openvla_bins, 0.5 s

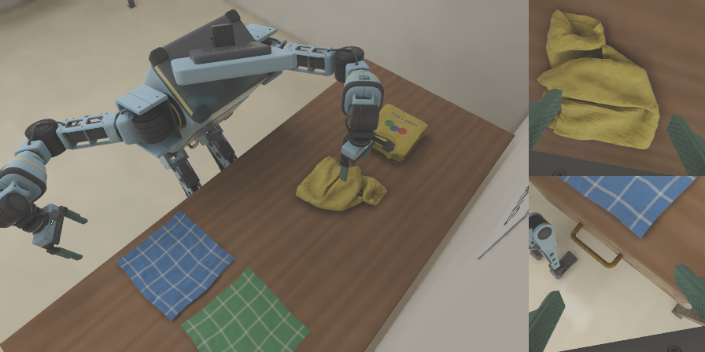R -539 181 1123, 51 46 73, 15 79 -60, 109. L 281 -31 1202, 6 62 78, -68 60 -42, 105. Base. Camera 1903, 4 -61 -79

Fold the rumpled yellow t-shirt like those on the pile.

94 134 139 129 139 131 252 147 116 121 124 118 135 255 128 128 128
